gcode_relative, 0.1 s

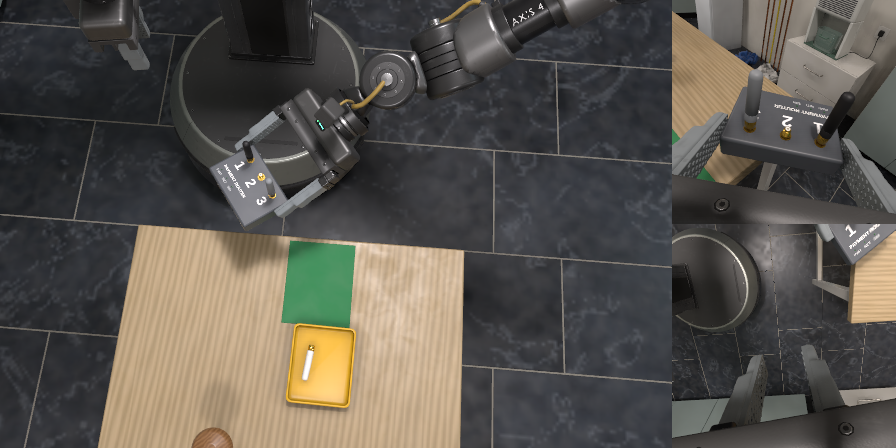R 429 -27 257, 0 0 -100, 99 16 0, 33. L 534 123 122, 55 -75 -37, -81 -59 0, 100. Camera 838 245 910, -30 -2 -95, -8 100 0

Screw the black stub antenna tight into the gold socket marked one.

T2 G91 G1 X17.2 Y16.9 Z0.2 A0.4 B0.1 C-3.8 S89.6
